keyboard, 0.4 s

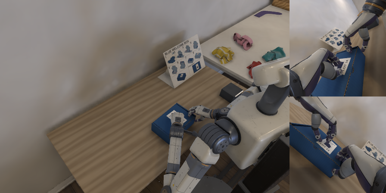R 326 1088 860, -34 91 23, -76 -41 50, 36, tips 15 21 124, 21 73 125, 4 72 125, -12 74 122, -28 75 109. L 226 1069 818, 8 88 46, -17 47 -86, 16, tips 13 -31 124, 21 -62 126, 4 -63 125, -12 -63 122, -27 -65 109. Base. Camera 1169, 0 72 70, 100 -1 0

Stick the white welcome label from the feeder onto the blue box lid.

R> z8 thumb 0 -7 0 index 0 7 0 middle 0 8 -1 ring -1 6 0 little 0 7 0 L> a1 r10 z20 thumb 2 8 -1 index 0 -8 0 middle 0 -7 1 ring 0 -8 0 little 0 -7 0
